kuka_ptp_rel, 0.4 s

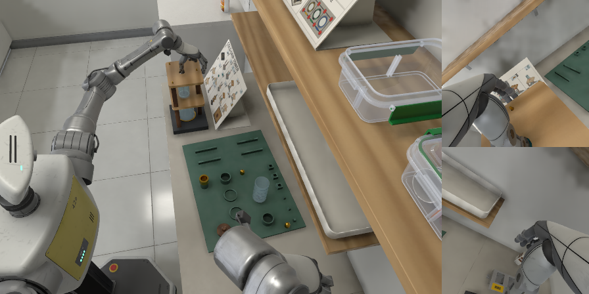R joints 92 58 -47 87 -107 96 -135, 657 -169 529, 0 0 -100, 100 0 0, 104, tips 9 -10 133, 25 112 135, 7 113 135, -11 113 131. L joints -18 75 45 87 79 -79 -9, 395 815 316, 0 1 -100, -98 -18 0, 76, tips 11 -6 134, 26 -98 136, 7 -98 135, -11 -47 60. Torso joints 797. Base. Camera 510 -342 1200, 1 62 -78, 100 -1 0

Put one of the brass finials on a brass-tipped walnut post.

R: PTP_REL {A1 0.10, A2 -0.01, A3 0.02, A4 -0.15, A5 0.04, A6 0.06, A7 -0.11}
L: PTP_REL {A1 -1.44, A2 1.98, A3 2.27, A4 5.42, A5 0.86, A6 -2.23, A7 6.10}
L: GRIP(81.5)
L: SET_thumb({thumb_x -1.0, thumb_y 1.9, thumb_z 0.0})
L: SET_index({index_x 0.1, index_y 1.0, index_z 0.0})
L: SET_middle({middle_x 0.0, middle_y -0.3, middle_z 0.0})
L: SET_ring({ring_x 0.0, ring_y 2.3, ring_z 6.7})
SET_torso({t1 -1.2})
